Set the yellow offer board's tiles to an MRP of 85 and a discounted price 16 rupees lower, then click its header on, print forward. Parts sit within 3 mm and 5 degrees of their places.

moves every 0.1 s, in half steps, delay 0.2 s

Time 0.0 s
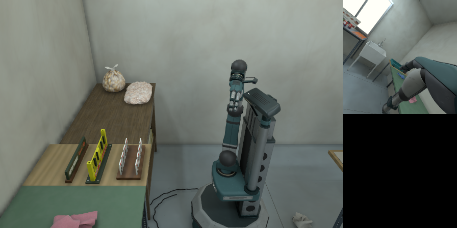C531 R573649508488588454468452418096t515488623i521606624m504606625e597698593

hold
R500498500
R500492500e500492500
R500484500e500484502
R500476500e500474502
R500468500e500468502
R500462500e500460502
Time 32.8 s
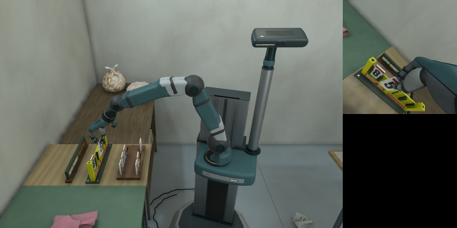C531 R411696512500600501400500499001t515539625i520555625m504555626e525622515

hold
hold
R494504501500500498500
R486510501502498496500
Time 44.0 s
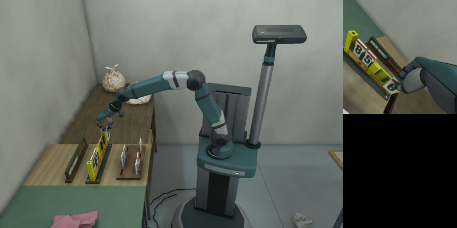C531 R413696538500600509400500497001t515538625i520555625m504554624e528623531

R470506465496498498500
R477504476
R481500488
R481500494
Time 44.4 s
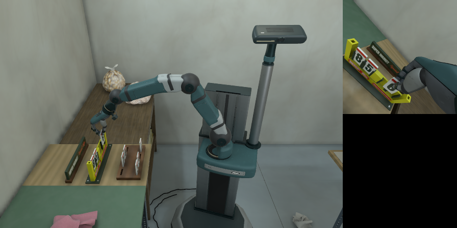C531 R407697531502600506400502496001t515538625i520555625m504554624e521627529

R484500498
R490500497
R495500494498500500500
R499500490
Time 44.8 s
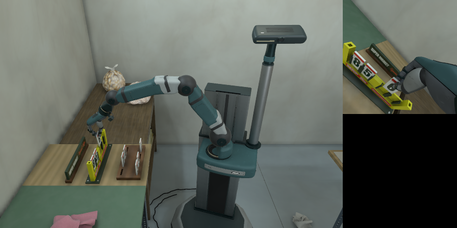C531 R403698529502600505400502496001t515538625i520555625m504554624e518629529

R499504492
R500506498
R500508502
R500508502
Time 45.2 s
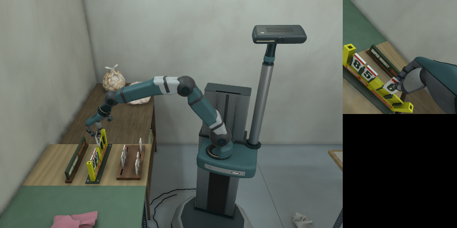C531 R402698528502600505400502496001t515538625i520555625m504554624e517629528

R500506504498502500500
R501504506498504500500
R501502508498504500500
R501502508498504500500
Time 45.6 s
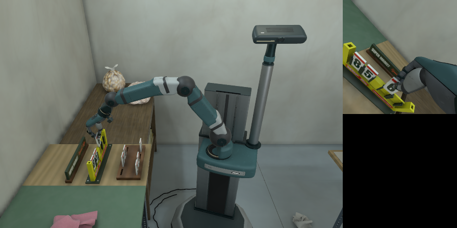C531 R402699528502600505400502496001t515538625i520555625m504554624e517629529

R501502510498504500500
R503502508498504500500
R503500506498504500500
hold
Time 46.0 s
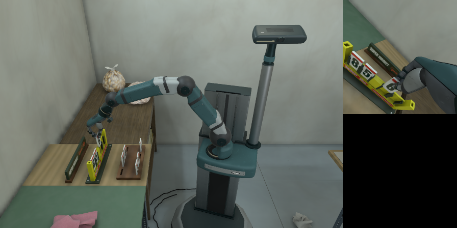C531 R403700530502600503400502500001t515538625i520555625m504555624e517629529

R500500502
hold
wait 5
R500514502
R500528502
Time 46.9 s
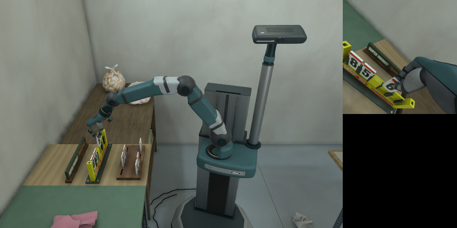C531 R403700530502600502400502501001t515538625i520555625m504555624e517629529

R500538502
R500540502
R502534502
R502524500
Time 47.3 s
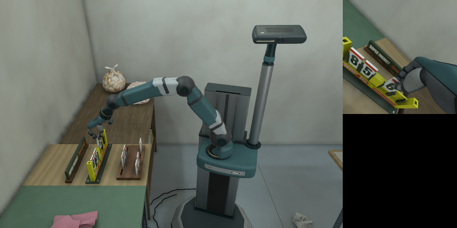C531 R403704530502600502400502501001t515538625i520555625m504555624e516630529

hold
R500504502
R500500502
hold
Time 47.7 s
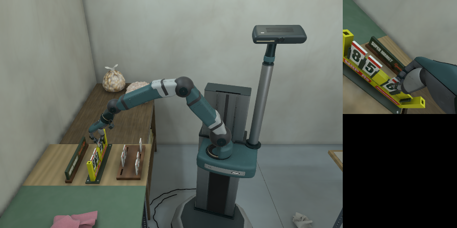C531 R403710530502600502400502501001t514538625i520555625m504555624e515631529

Rt499501500i501500500m500500501
hold
Rt500499500i500501500m500501500
R500494500t500498500i499503500m500503499
R500486500t500495500i499505500m500505499
R500472500t501489499i500511500m500511500
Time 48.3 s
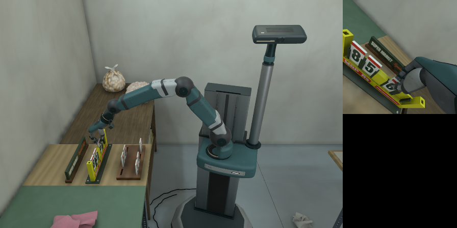C531 R403710530502600502400502501004t514537625i521556625m504556625e515631529

R506462499t501492499i501509500m500508501
R533462490498500500500i501506500
R562472479496502500500
R586490473496502502500
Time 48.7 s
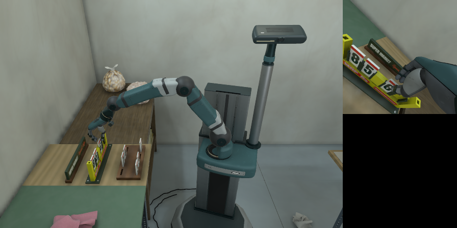C531 R403706530502600502400502501018t515530625i520563625m504563624e517630529

R593508470496500500500
R595518468496500500500
R597522466496500498500
R597524466496498498500
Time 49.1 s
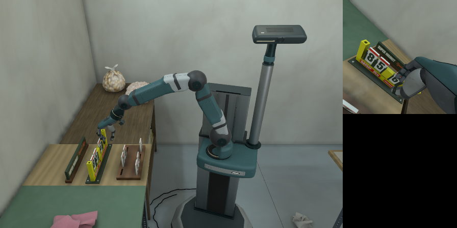C531 R419703525500600499400500502024t515527624i521567625m504566625e532622528

R595524466496496498500
R593524466496496500500
R591522468496496500500
R575518472
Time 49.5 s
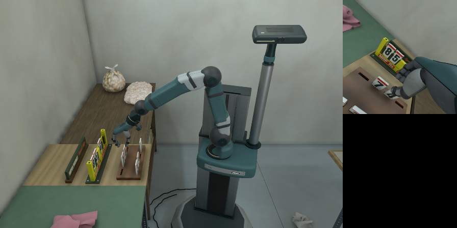C531 R437707519500600497400500501024t515527624i521567625m504566625e548617527

R556514478498496498500
R531508487
hold
hold
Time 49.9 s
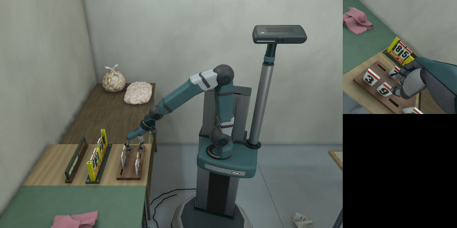C531 R455711513499600494400499498024t515527624i521567625m504566625e560615527

hold
hold
hold
hold
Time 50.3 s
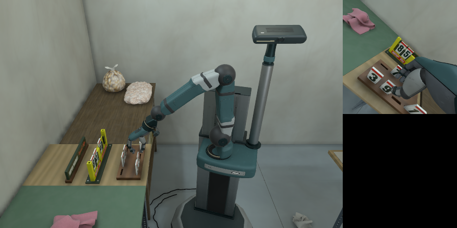C531 R456712512500600494400500498024t515527624i521567625m504566625e562615527

R498500498
hold
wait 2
R500514500
R500530500
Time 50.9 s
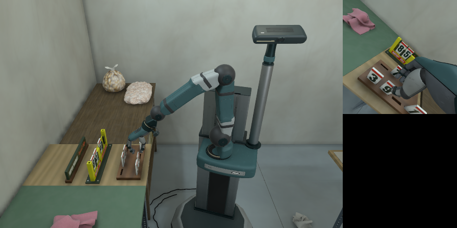C531 R456712512500600494400500498024t515527624i521567625m504566625e561615527

R500536500
R502528500
R502516500
hold
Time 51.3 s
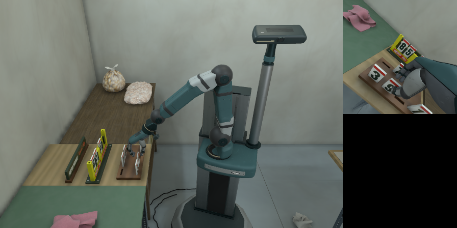C531 R456717512500600494400500498024t515527624i521567625m504566625e558616527

hold
hold
Rt501512500i500492500m500491501
hold
Rt501510500i500492500m500490500
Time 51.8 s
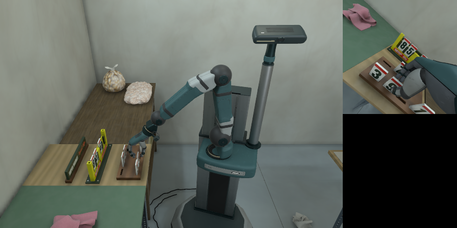C531 R456719512500600494400500498023t515527624i521566625m504566625e557616527

Ri500493500
hold
Rt499502500m500496499
Rt499504500i500496499m500495499
